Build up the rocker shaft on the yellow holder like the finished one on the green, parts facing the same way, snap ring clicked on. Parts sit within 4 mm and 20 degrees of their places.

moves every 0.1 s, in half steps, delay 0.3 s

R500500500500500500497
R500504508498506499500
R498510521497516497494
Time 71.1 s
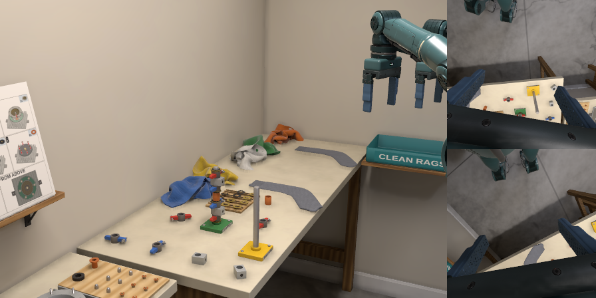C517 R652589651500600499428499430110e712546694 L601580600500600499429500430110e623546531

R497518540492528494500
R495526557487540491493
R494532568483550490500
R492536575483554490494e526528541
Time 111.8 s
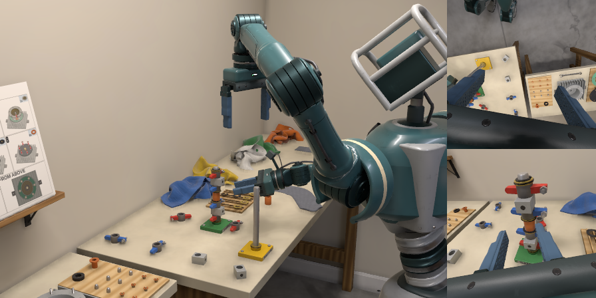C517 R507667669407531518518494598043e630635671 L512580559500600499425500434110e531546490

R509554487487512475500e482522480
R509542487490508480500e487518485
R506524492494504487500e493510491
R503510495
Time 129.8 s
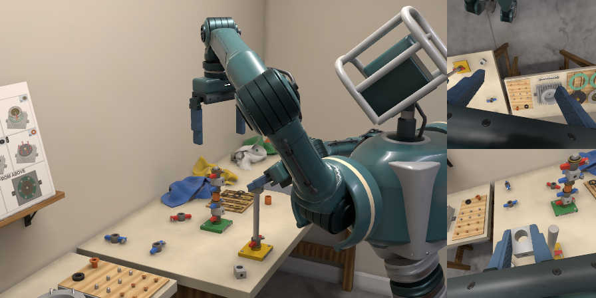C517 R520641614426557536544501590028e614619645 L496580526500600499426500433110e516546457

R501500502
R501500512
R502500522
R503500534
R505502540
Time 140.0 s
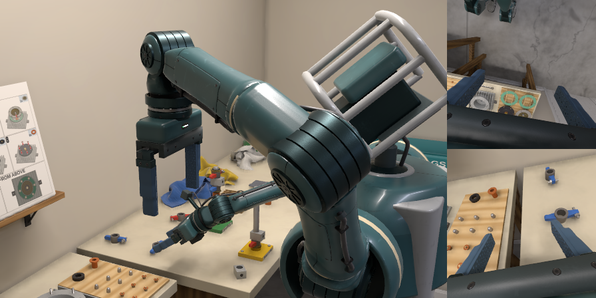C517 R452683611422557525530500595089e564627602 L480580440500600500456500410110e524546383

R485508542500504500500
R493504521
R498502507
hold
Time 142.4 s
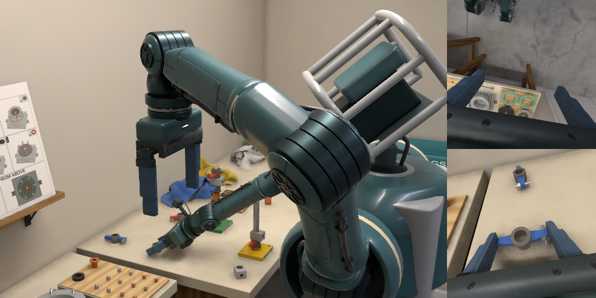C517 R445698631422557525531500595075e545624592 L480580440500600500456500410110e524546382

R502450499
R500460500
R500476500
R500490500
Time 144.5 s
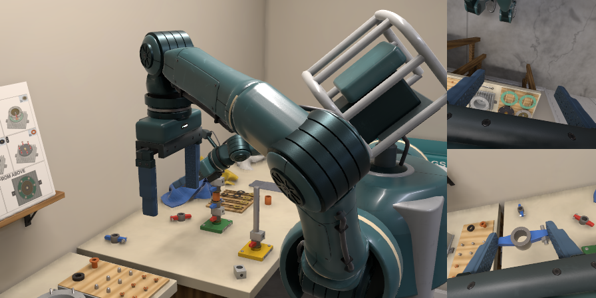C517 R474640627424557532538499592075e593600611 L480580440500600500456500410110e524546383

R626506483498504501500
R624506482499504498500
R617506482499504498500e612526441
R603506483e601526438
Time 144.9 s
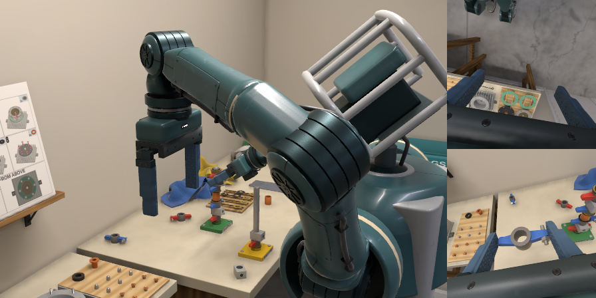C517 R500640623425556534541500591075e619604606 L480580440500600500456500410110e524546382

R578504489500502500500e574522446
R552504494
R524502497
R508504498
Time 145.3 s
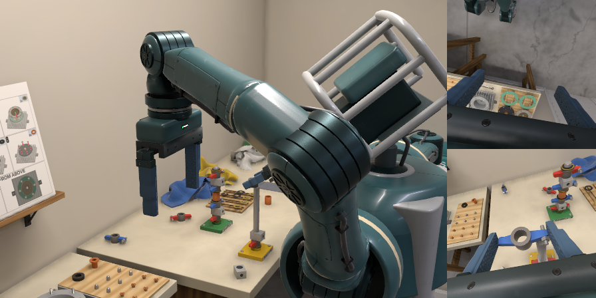C517 R523640620426557536544500590075e640609594 L480580440500600500456500410110e524546383

hold
hold
R493500510
R485500519
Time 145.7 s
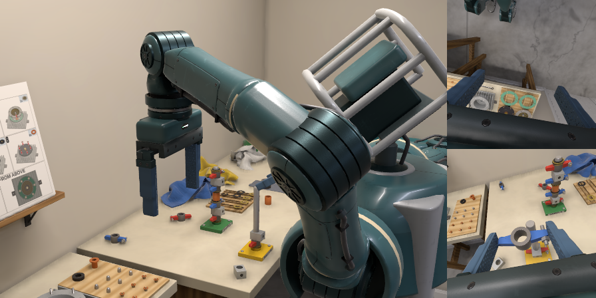C517 R528641619426557536544500590075e643610591 L480580440500600500456500410110e524545382

R477502527
R475504530
R480502526
R486502518
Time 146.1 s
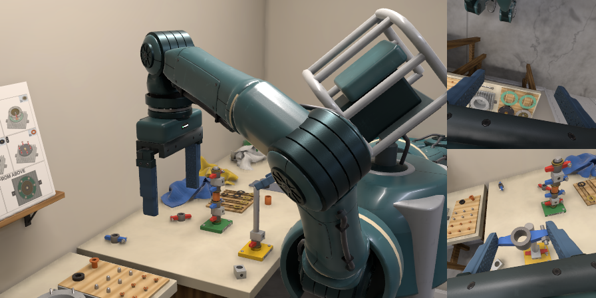C517 R526641622426557536544500590075e640609594 L480580440500600500456500410110e524545382

R492504508
R497510503
R500512500
R500510500
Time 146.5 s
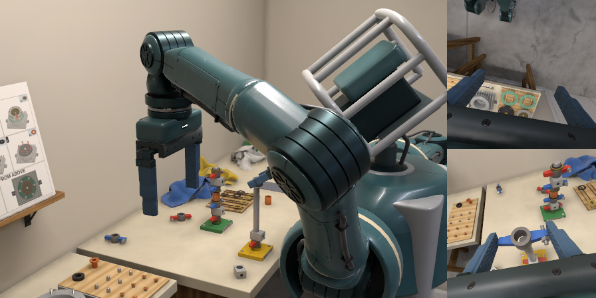C517 R522642627426557536544500590075e636608597 L480580440500600500456500410110e524545382

hold
hold
R502500499
hold
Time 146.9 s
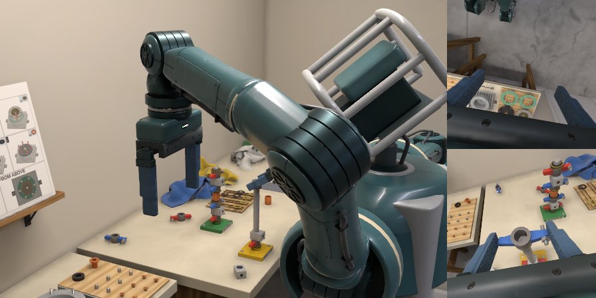C517 R521644627426557536544500590075e636608597 L480580440500600500456500410110e524545382

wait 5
R502512501
R502530501
R502550501
R502562501e493506504
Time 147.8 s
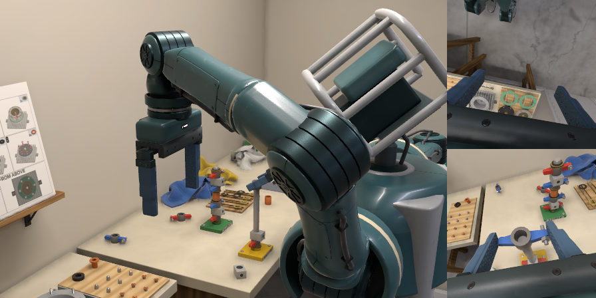C517 R521645627426557536544500590075e636608597 L480580440500600500456500410110e524545382

R502570501e491506507
R502572501e484504509
R502574501e480500512
R501572502
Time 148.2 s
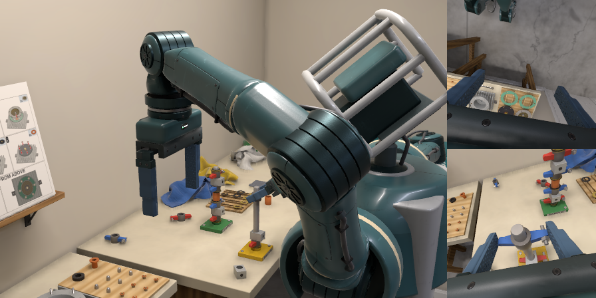C517 R521657627426557536544500590075e634608598 L480580440500600500456500410110e524546383

R501566502499500498500
R500556500
R500542500
R500528500500500500511
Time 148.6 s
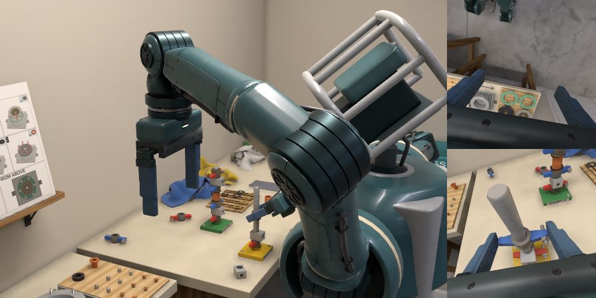C517 R522672627426557536544500590075e629608601 L480580440500600500456500410110e524546383

R500514500
hold
hold
hold
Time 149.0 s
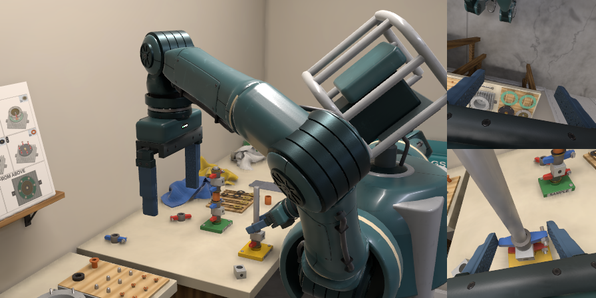C517 R522678627426557536544500590086e626608603 L480580440500600500456500410110e524546383

hold
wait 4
R513490494
R527476486500500500497e536494480 Le502500499
R544458479
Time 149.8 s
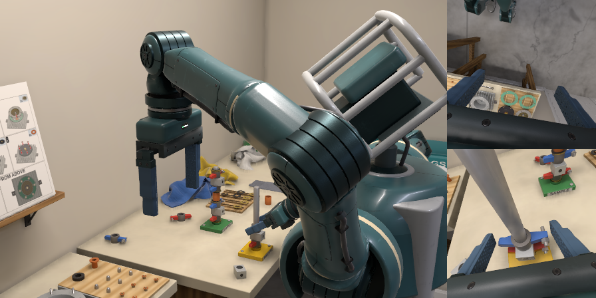C517 R522678627426557536544500590086e626608603 L480580440500600500456500410110e524546383

R548444478500500500491
R533426484
R512418492500500500490
R502414499
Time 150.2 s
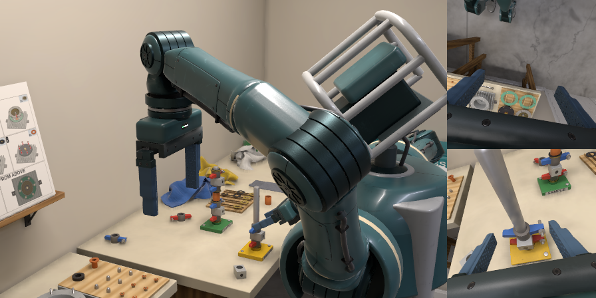C517 R529670623426557536544500590074e637606596 L480580440500600500456500410110e524546383

R500412500500500500490e518478482
R500410500
R500410500501500502490
R499414498
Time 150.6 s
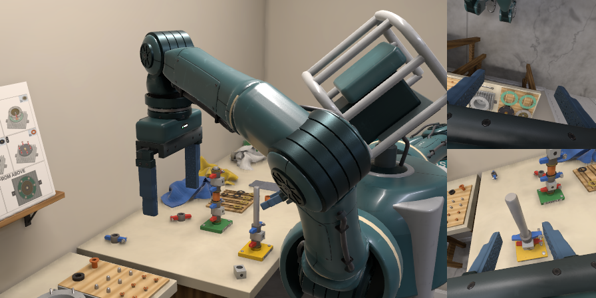C517 R531652622427557536544500590055e643600591 L480580440500600500456500410110e524546383

R500420500500500500495e508492492
R500436500e503502497
R500456500
R500478500
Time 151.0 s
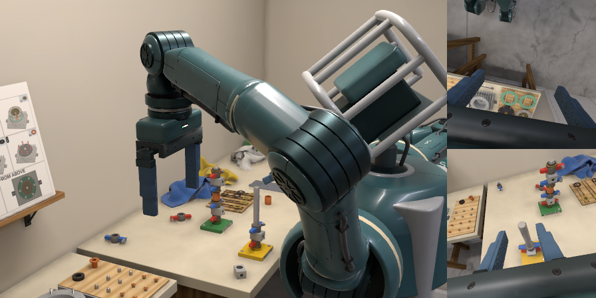C517 R531634622426557536544500590041e645597589 L480580440500600500456500410110e524546383

hold
hold
R501500502
hold
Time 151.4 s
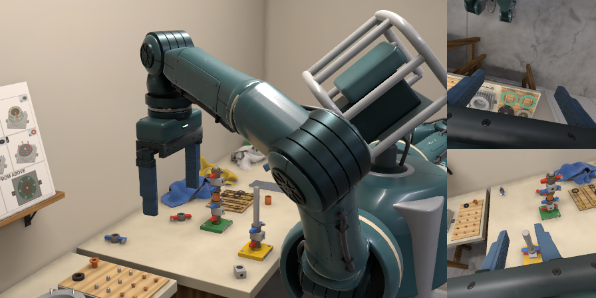C517 R531628622426557536544500590041e645597589 L480580440500600500456500410110e524546383

hold
B500498500
B501496500
B501493500
B501490500
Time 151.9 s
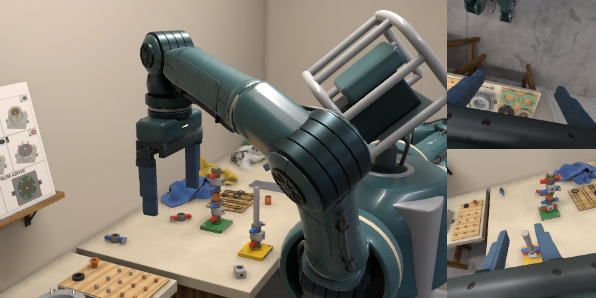C517 R531628622426557536544500590041e645597589 L480580440500600500456500410110e524546383

B502487500
R500500500 B503484499
B503482499
B503479500
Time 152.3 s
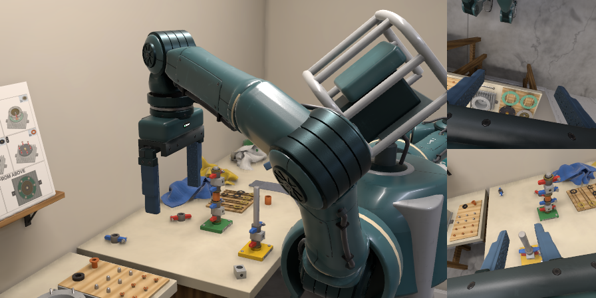C517 R532628625426557536544500590041e647597593 L481580443500600500456500410110e525546387

B503477500
B503474499
B504472499
B505470500
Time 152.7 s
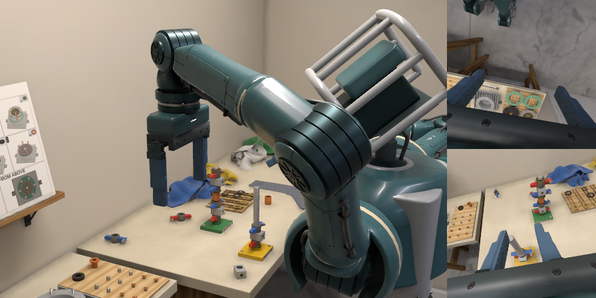C517 R535628633426557536544500590041e649597601 L483580451500600500456500410110e528546395

B505468500
B505466499
B505465499
B505463499
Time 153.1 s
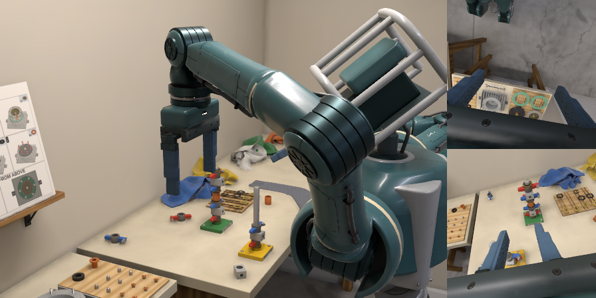C517 R539628645426557536544500590041e653597613 L487580463500600500456500410110e532546407

B505462499
B505461499
B506460499
B506460500
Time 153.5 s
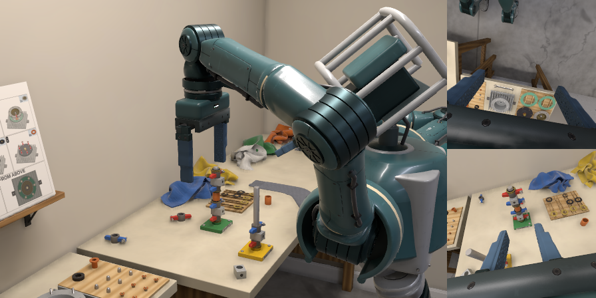C517 R544628659427557536544500590041e659597627 L492580477500600500456500410110e536546422

B506459500
B506459499
B506459499
B506460499
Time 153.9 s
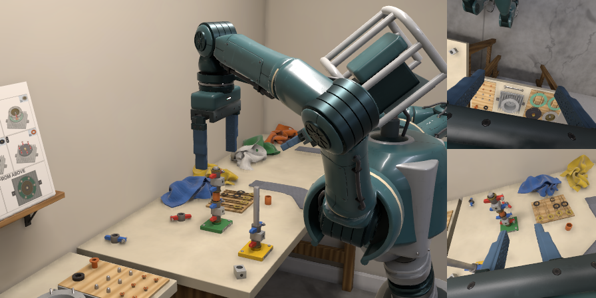C517 R550628676427557537544500590041e664597644 L497580494500600500456500410110e542546438

B506460499
B506460499
B506461499
B505462499
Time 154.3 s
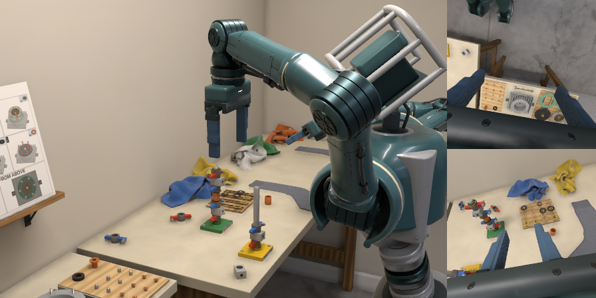C517 R556628692427557537545500589041e670597660 L502580511500600500455500410110e547546455

B505464500
B505466500
B505467499
B504469499
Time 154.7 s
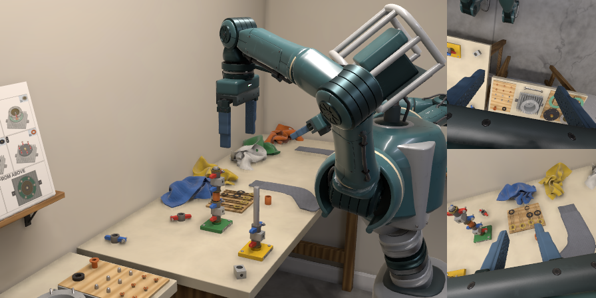C517 R561628708427557537545500589041e675597675 L507580527500600500455500411110e552546471

B504470499
B504473500
B504475500
B503477500
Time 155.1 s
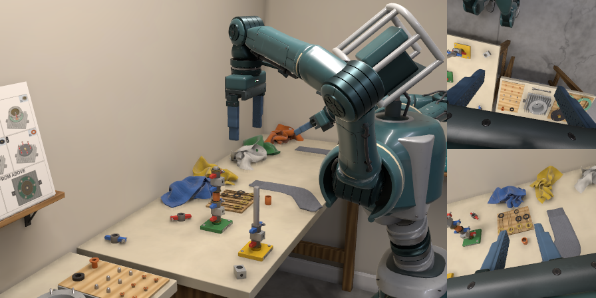C517 R566629722427557537545500589041e680597688 L512580540500600499455500411110e556546484

B503480499
B503483499
B502486500
B501488500
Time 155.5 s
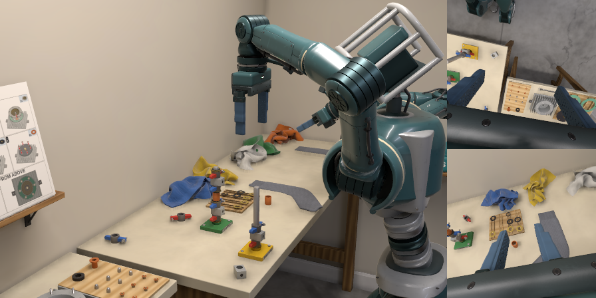C517 R569628731427557537545500589041e683597697 L515580550500600500455500411110e559546493

B501491500
B501494500
hold
hold
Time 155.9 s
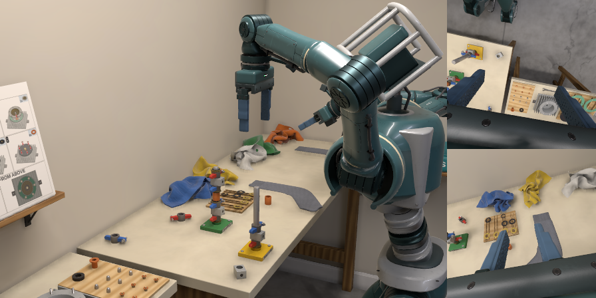C517 R572628737427557537545500589041e685597702 L517580556500600500455500411110e561546498

hold
hold
hold
hold
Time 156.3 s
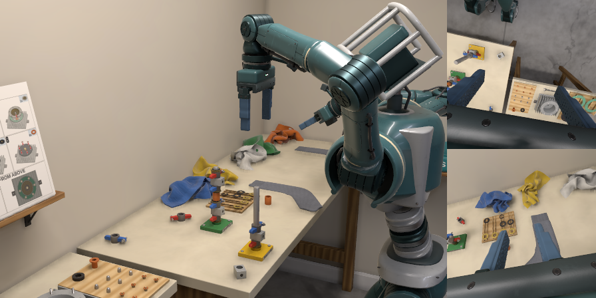C517 R572628738427557537545500589041e685597703 L517580557500600500455500411110e561546499

R498498501
R495496504502500501500
R490494509503502503500
R486492510506502507500
R481486514507502509500
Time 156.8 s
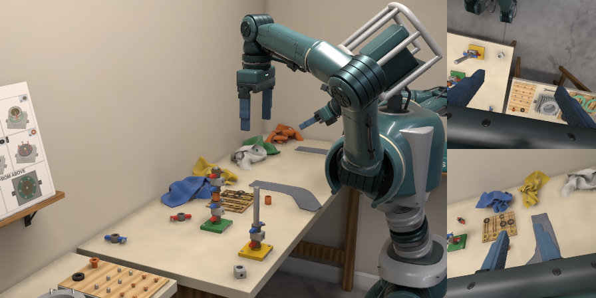C517 R571628738427557537545500589041e685597703 L517580557500600500455500411110e561546499

R475482515509500510500e487494512
R469478517510500512500
R464478514510500514500
R461474515511498518500e478504519
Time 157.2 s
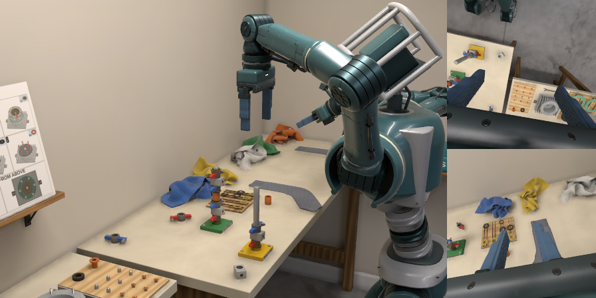C517 R568626741425552541547498588041e683597705 L517580557500600500455500411110e561546499

R455472511512496520500e472498520
R452470505512494520500e475504522
R448470500512492521500e471512523
R445470495512488521500e469512523
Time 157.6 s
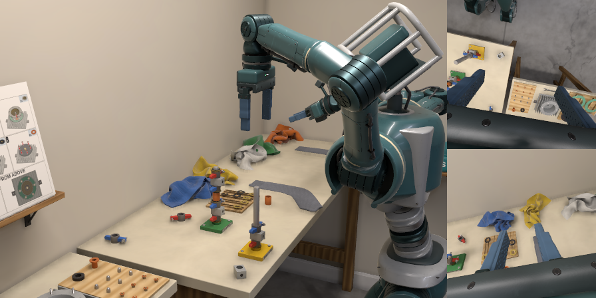C517 R560621744419540543546496589041e678598710 L517580557500600500455500411110e561546499

R442474487510484522500e467510522
R440476477510482522500e463512523
R439484469508478521500
R440488463507476517500
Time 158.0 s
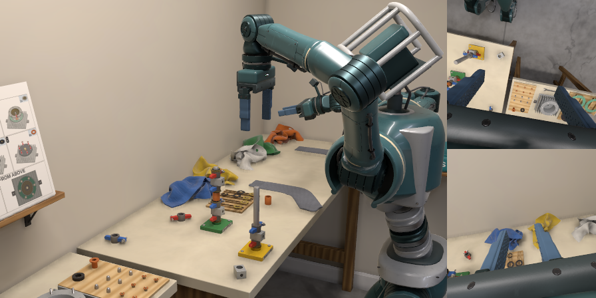C517 R549615744411523540540495592041e671600714 L517580557500600500455500411110e561546499

R442496456506474515500
R444506449506472513500
R447518444505470509500
R451528443503470503500
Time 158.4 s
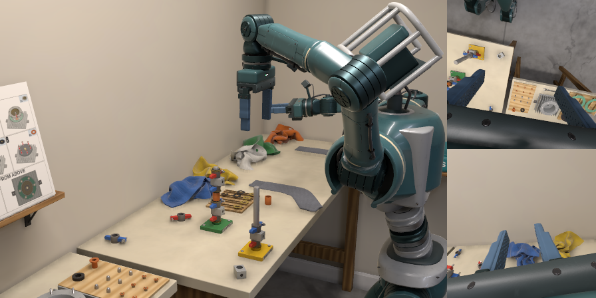C517 R536612737404508526525495597041e662604719 L517580557500600500455500411110e561546499

R455538444502470499500
R459548443501470496500
R464558446500474492500
R467562449501478487500e464536504
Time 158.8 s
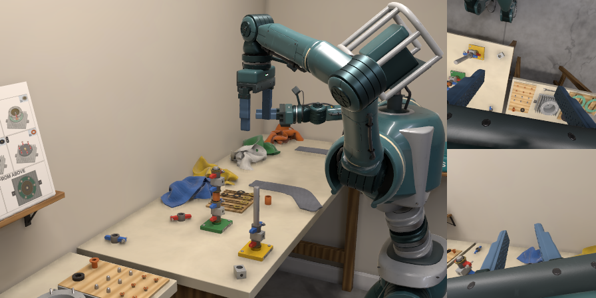C517 R525616725400503504504493600041e653611722 L517580557500600500455500411110e561546499

R472572454501480483500e465544500
R474586459500482479500e464548498
R478590467500486479500e467546495
R482584474500490479500e471540494
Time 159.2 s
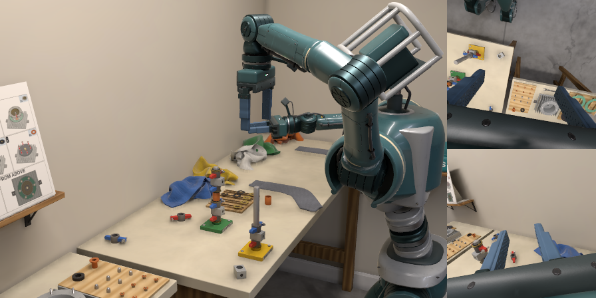C517 R518627714401509486486493599041e645620723 L517580557500600500455500411110e561546499

R486586479502496477500e473540491
R487586485502500477500e476538490
R492584492502502477500e478538488
R495580495502504477500e482538486
